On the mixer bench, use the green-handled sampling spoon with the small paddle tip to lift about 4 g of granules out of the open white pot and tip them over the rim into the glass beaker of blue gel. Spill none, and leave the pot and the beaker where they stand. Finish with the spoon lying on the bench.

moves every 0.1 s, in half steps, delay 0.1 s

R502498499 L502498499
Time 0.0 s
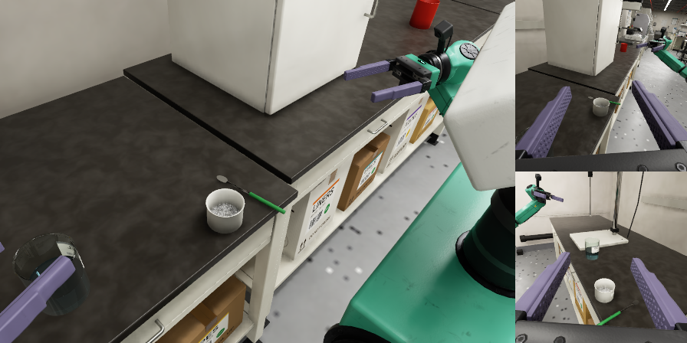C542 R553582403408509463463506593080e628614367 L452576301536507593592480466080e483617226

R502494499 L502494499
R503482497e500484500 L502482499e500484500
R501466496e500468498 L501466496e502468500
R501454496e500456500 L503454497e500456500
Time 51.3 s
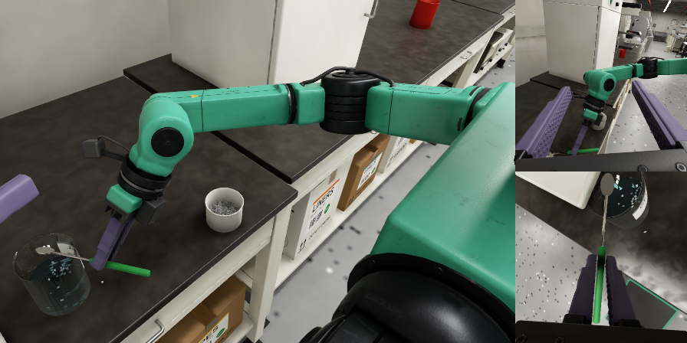C542 R449625331458584464530550582012e543577376 L452551301536507593592480466080e483592226

R503494503476500498500
R502496500486500499500
R504496501498500500500
R513490507510496500500
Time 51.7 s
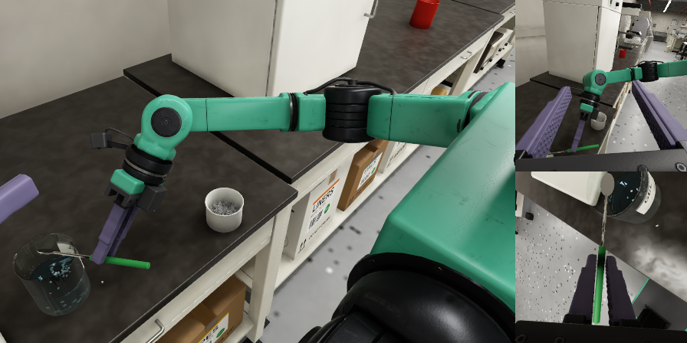C542 R449625332460578452531561573012e544579375 L452551301536507593592480466080e483592226

R525484516519492498500
R542484531521488497500
R558488547522484495500
R573490561520480495500
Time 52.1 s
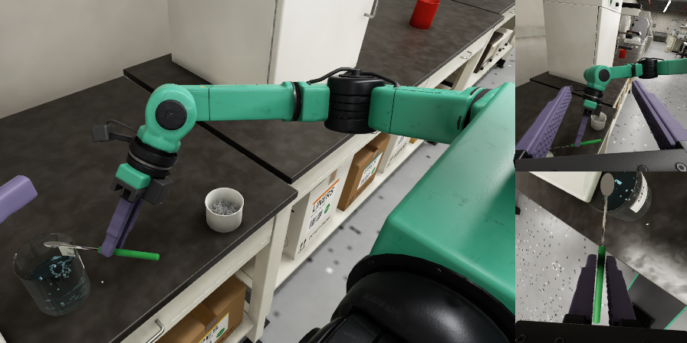C542 R455622337463584461526550583012e548575381 L452551301536507593592480466080e483592226

R584492570518476492500
R587496575517476490500
R587498575519476490500
R587504575519476490500
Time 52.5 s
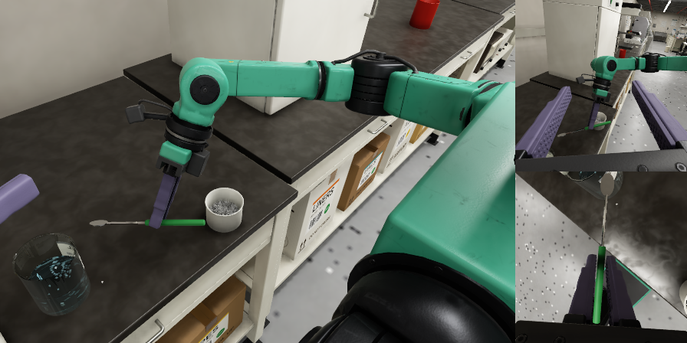C542 R470621350472590467516538591012e556572388 L452551301536507593592480466080e483592226

R587510575519476488500
R585516574519474488500
R584520576519474490500
R584522576521476491500
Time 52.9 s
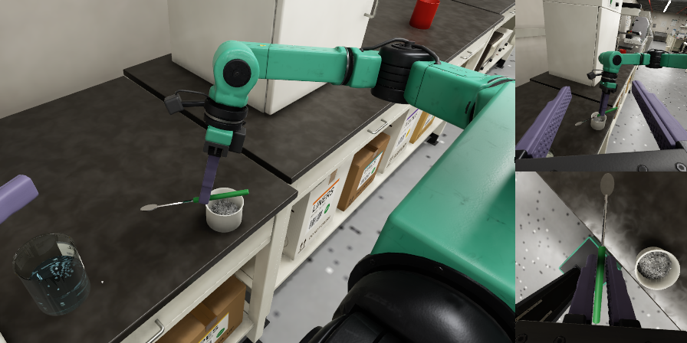C542 R489624368484596478498522597012e572569395 L452551301536507593592480466080e483592226

R583522574521476491500
R583520574519476488500
R579518571519476490500
R567516562516478492500
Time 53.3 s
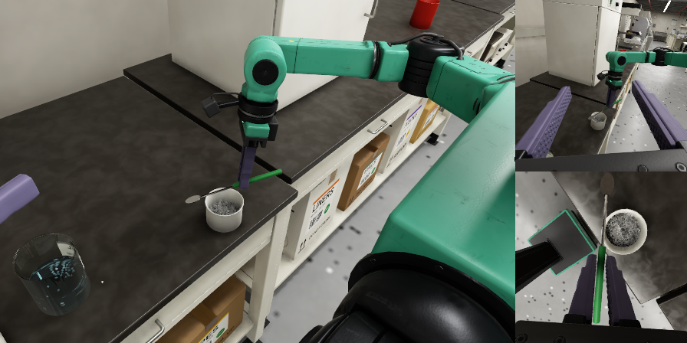C542 R506628384493599490482509598012e584567397 L452551301536507593592480466080e483592226

R556514549514484493500
R539510532510488494500
R524504520507492498500
R510500509
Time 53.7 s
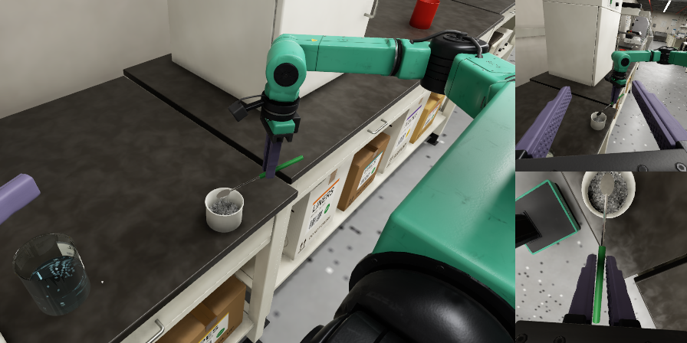C542 R517631393498600498471501596012e590566397 L452551301536507593592480466080e483592226

R504500501
hold
hold
hold
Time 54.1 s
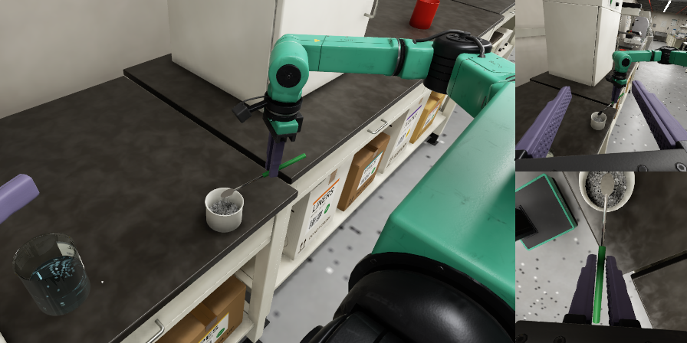C542 R517631394498600500470500595012e590565397 L452551301536507593592480466080e483592226

hold
hold
R500498500
hold
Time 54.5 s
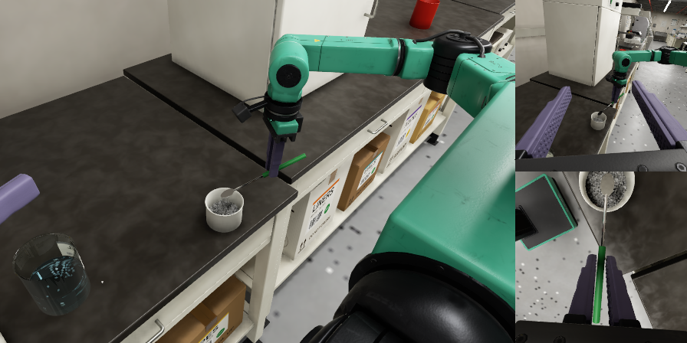C542 R517631394498600499470500595012e590566397 L452551301536507593592480466080e483592226

hold
hold
R502496499502500492500
R500494498504500484500
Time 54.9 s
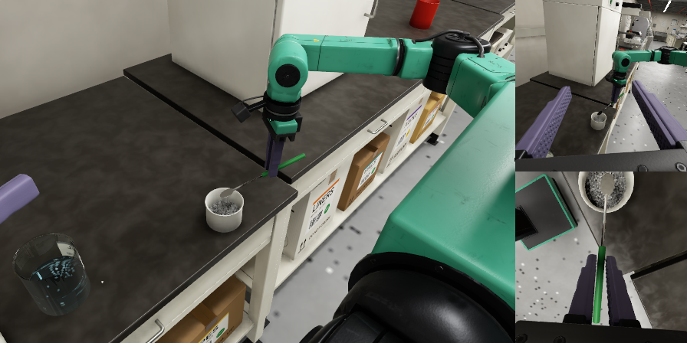C542 R517631394498600499470500595012e590566397 L452551301536507593592480466080e483592226

R495492497508500475500
R491490496512500468500
R487490493513500464500
R485492492511500464500
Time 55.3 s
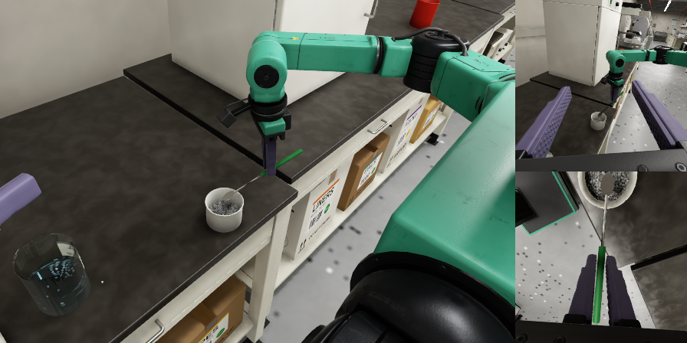C542 R515630394519598506470500595012e573565396 L452551301536507593592480466080e483592226

R485494492511500464500e404488472
R485498492513500464500e406486462
R481504493512500468500e407490452
R479510493510500469500e410496441
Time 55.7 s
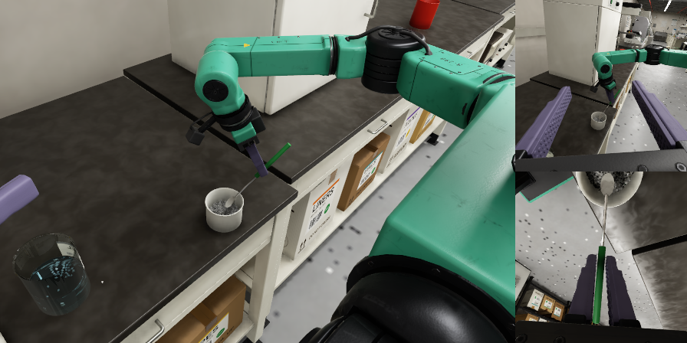C542 R511629392545588513471501596012e553563388 L452551301536507593592480466080e483592226

R479516493511498474500
R481520493509498482500
R491524496502498500500
R502524500496500517500
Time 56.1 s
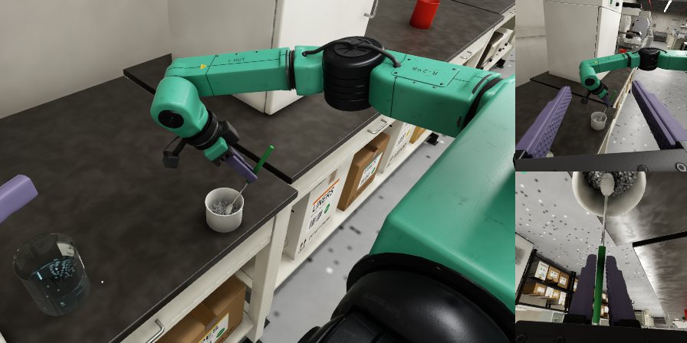C542 R506633390560578518471500596012e541565377 L452551301536507593592479466080e483592226

R509522504490500531500
R512524503487500536500
R506524499487500536500
R502522499487502534500
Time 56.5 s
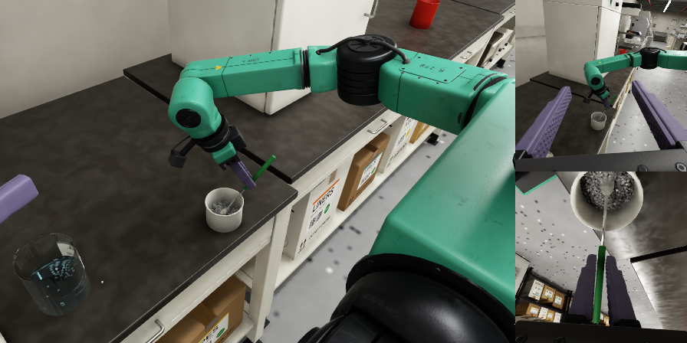C542 R507639391541590513470500595012e554565388 L452551301536507593592480466080e483592226

R504516499487502534500
R510508500489500534500
R517504504489500534500
R521502505489500536500
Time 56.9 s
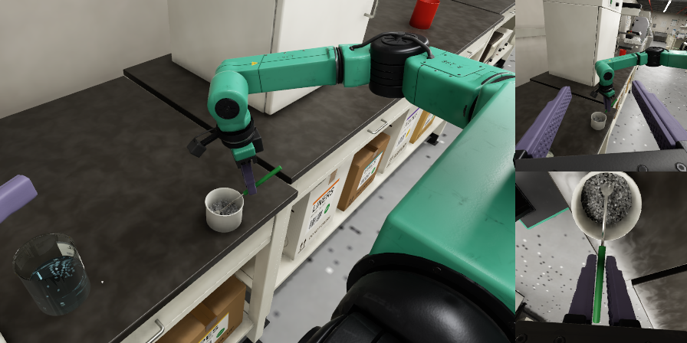C542 R508642391520598506470500595012e566566394 L452551301536507593592479466080e483592226

R521504505487500536500
R517506504487500534500
R514508503490500531500
R508508502491500527500
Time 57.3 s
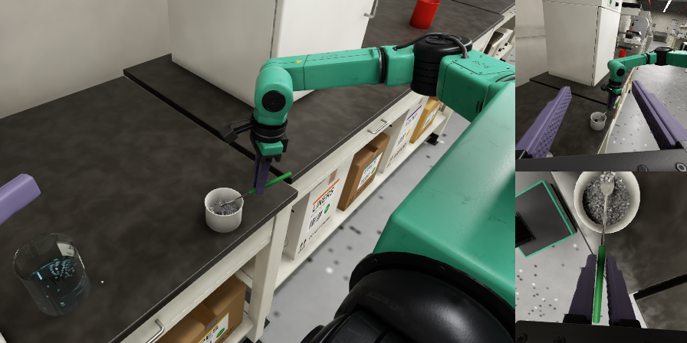C542 R511643392493600498470500595012e586566397 L452551301536507593592480466080e483592226

R508506500493500519500
R510504502497500512500
R516504504495500511500
R520504503494500515500
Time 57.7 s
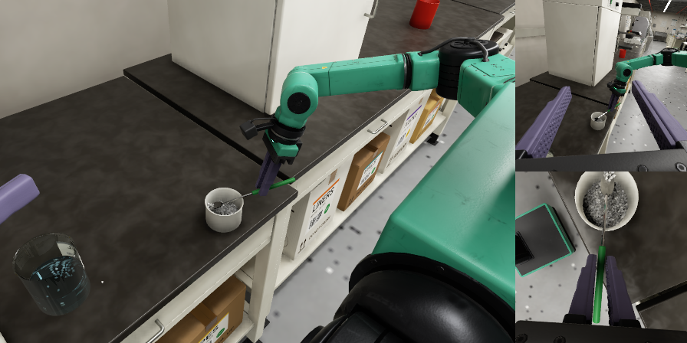C542 R513644393478597494470500595012e596567396 L452551301536507593592480466080e483592226

R523506506493500521500
R524508504491500527500
R520510503485500527500
R514508503482500524500
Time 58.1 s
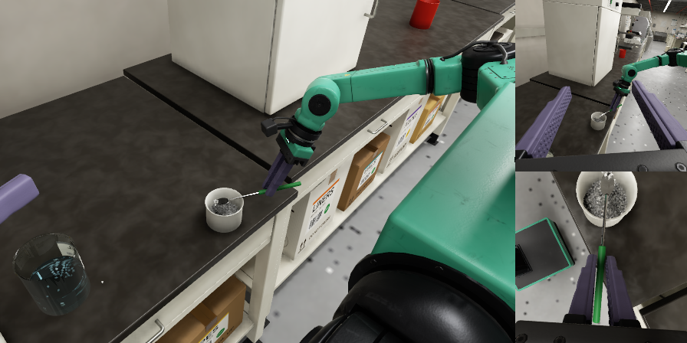C542 R518646394462591487470501595012e609567392 L452551301536507593592480466080e483592226

R507506504486500517500
R501502502493500511500
R500498500510502509500
R500494498522502510500
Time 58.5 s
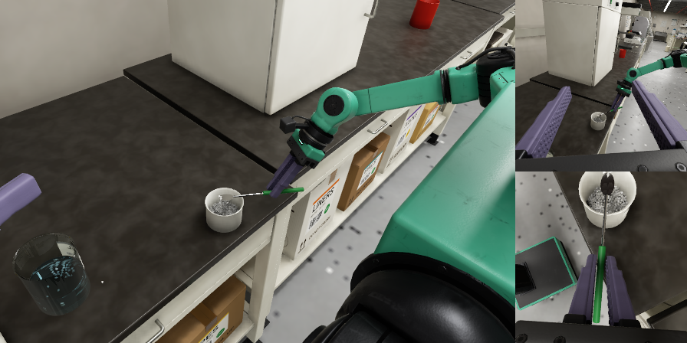C542 R519647395452585480470505595012e613567391 L452551301536507593592480466080e483592226

R503490497517502506500
R503488497
R502488499495500495500
R502490500489498493500
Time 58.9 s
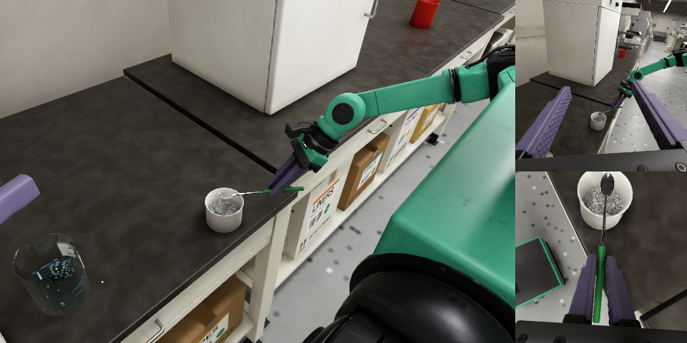C542 R519646394448585489471495596012e615565390 L452551301536507593592480466080e483592226

R500492500
hold
hold
hold
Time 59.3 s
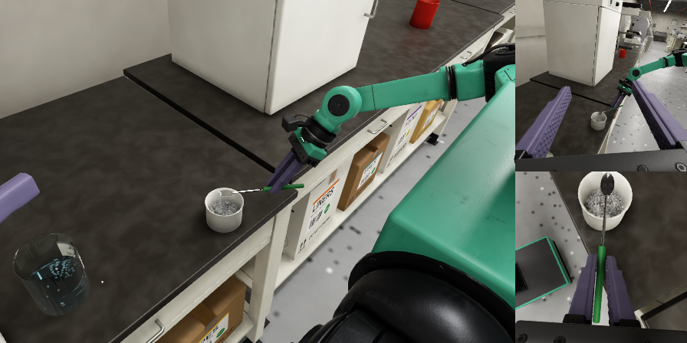C542 R518644395451586485470500596012e614566391 L452551301536507593592480466080e483592226

hold
R500498498
R495496495
R488492489500502500500
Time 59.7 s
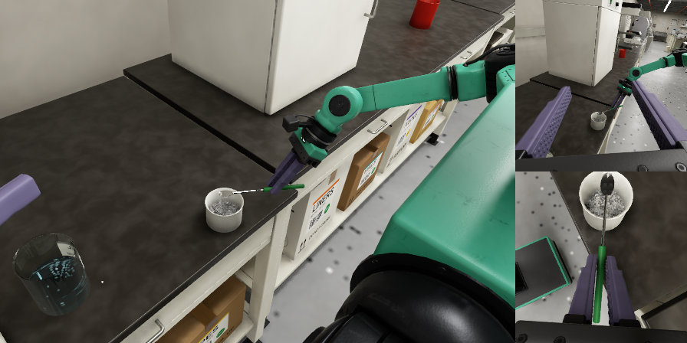C542 R519644394451586485470500596012e614566391 L452551301536507593592480466080e483592226

R483488484500506500500
R479484476500506500500
R474480471500506500500
R467476467500508500500
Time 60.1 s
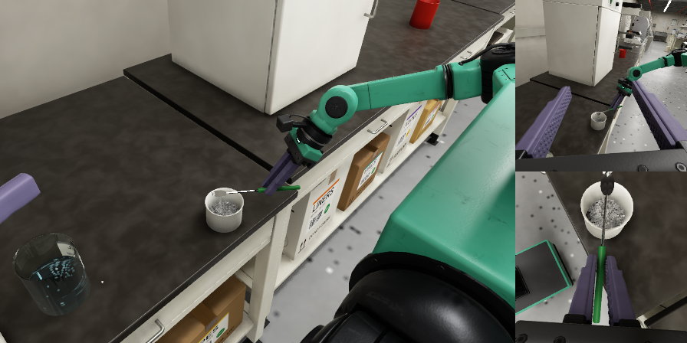C542 R514642390451586487474500597012e611566392 L452551301536507593592480466080e483592226

R460474461500510500500
R459472459500510500500
R457472458500510500500
R455474456500510500500
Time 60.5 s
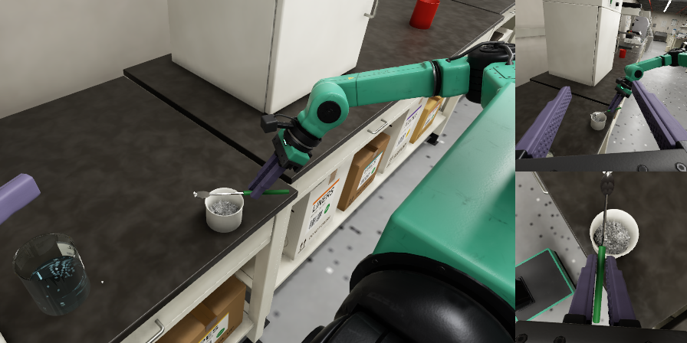C542 R505636382450586490481500598012e604567394 L452551301536507593592480466080e483592226

R454476454500512500500
R453478456500512500500
R453482456500512500500
R452486453500512502500
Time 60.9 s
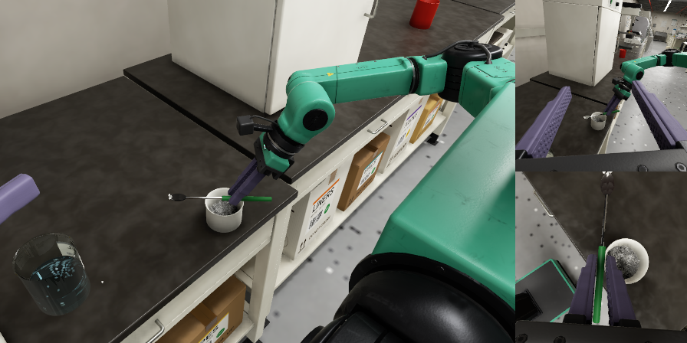C542 R496632374450586494488500599012e595568396 L452551301536507593592480466080e483592226

R450490451500512502500e428504501
R450494451500512500500
R448496450500512500500
R447498448500512502500
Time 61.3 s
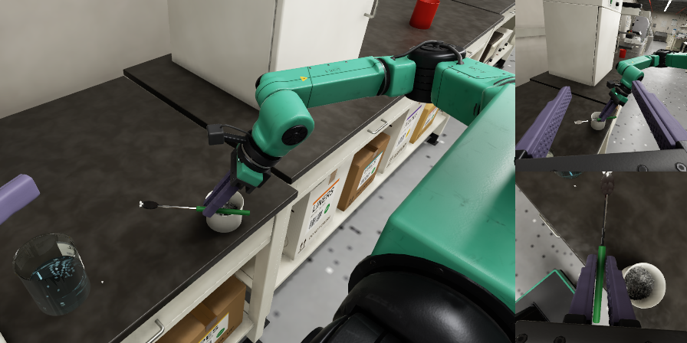C542 R483630362449586499498500600012e575571395 L452551301536507593592480466080e483592226

R447498448500512502500
R449496448500512500500
R446496450502512500500
R446498450501514502500
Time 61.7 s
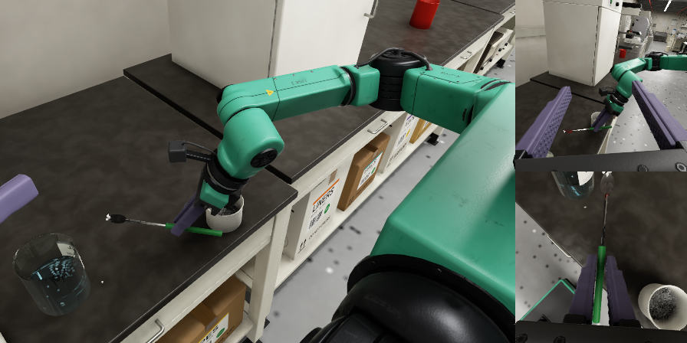C542 R471630351450586503507500600012e558573389 L452551301536507593592480466080e483592226

R446498450500514502500
R448496450500512502500
R451496455500510502500
R460496461500508502500
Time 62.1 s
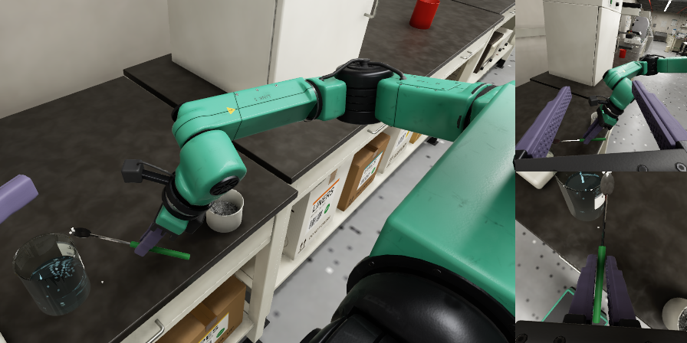C542 R460630341450586508516500599012e547574381 L452551301536507593592480466080e483592226

R467498467500508502500
R473498475500506502500
R480498481500504500500
R489498487500504500500
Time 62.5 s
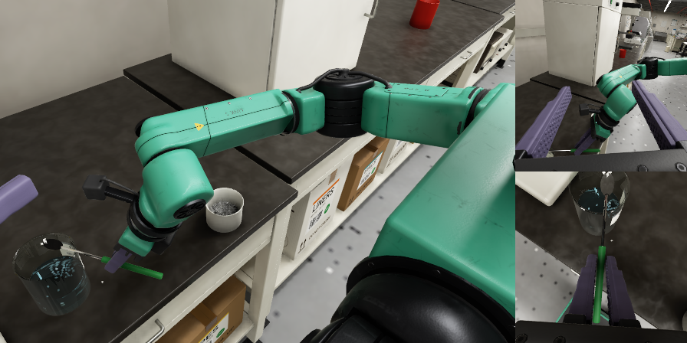C542 R451630333450586511523500597012e537574370 L452551301536507593592480466080e483592226

R494498492
hold
hold
hold
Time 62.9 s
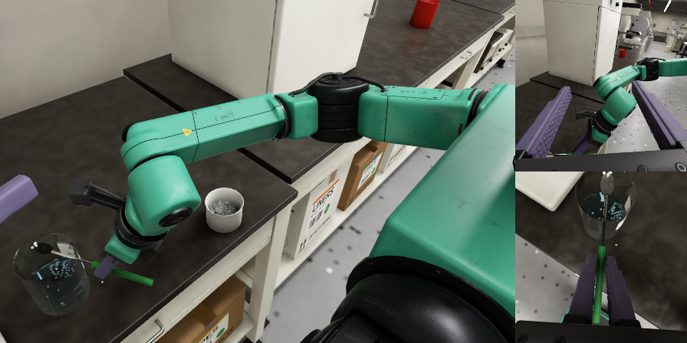C542 R449630332451586512524500597012e536574369 L452551301536507593592480466080e483592226

hold
hold
R504498501
hold
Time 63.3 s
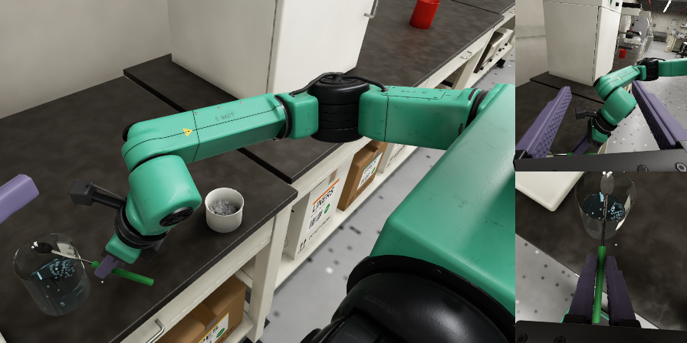C542 R449630332451586512524500597012e536574369 L452551301536507593592480466080e483592226

hold
R504496499494500501500
R504494499486500499500
R504492499476502496500
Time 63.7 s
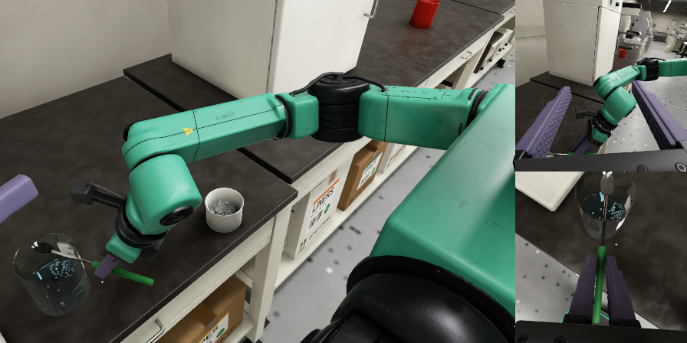C542 R449630331451587509524503597012e537574370 L452551301536507593592480466080e483592226

R503490497468502494500
R502488499464502495500
R502488499462502495500
R502488499462502495500
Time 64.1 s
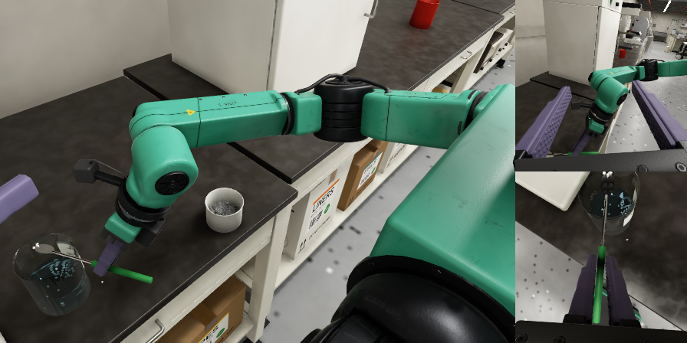C542 R449628331455588489526525593012e541578373 L452551301536507593592480466080e483592226

R502488499462502495500
R502488500462502495500
R501488502464502495500
R501490502468502496500
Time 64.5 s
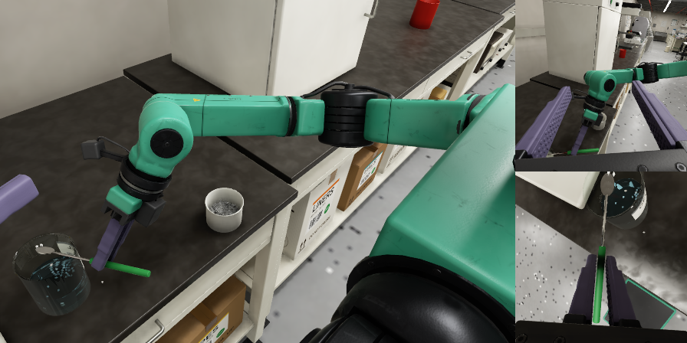C542 R449626331458585468529546584012e543581373 L452551301536507593592480466080e483592226

R503492503474502498500
R503494503486500499500
hold
R507492504506496501500
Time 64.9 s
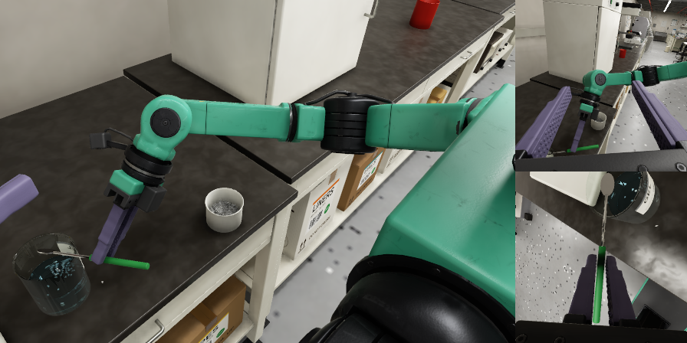C542 R449625332460579453531560574012e544584372 L452551301536507593592480466080e483592226

R516488512516492502500
R531486526520486501500
R544490540520480501500
R555494555518472500500
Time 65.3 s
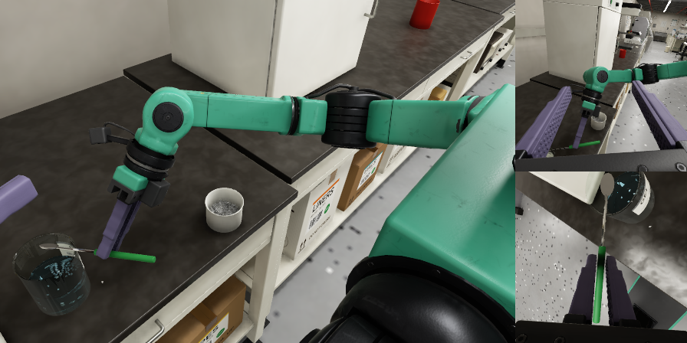C542 R453623336462583459524552582012e547581377 L452551301536507593592480466080e483592226

R564498567517468498500
R567498572515466498500
R564498574515464498500
R563498571515464498500
